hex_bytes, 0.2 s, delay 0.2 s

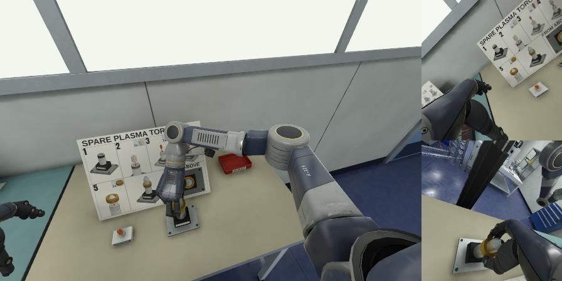R -104 510 298, -1 100 0, -17 -1 -99, 36, tips 15 22 124, 24 73 125, 6 73 125, -10 42 56, -22 42 51. L -414 404 155, 0 100 0, 27 0 -96, 96, tips 15 12 123, 21 -106 124, 4 -106 125, -13 -107 122, -28 -104 102. Base. Camera 615, 0 63 78, 100 0 0

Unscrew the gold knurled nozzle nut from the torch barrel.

8008028088058067EDC748008008008008008008008008008008008008008008008068017FE800800800000800800800800800800800800800800800800800800800800800800
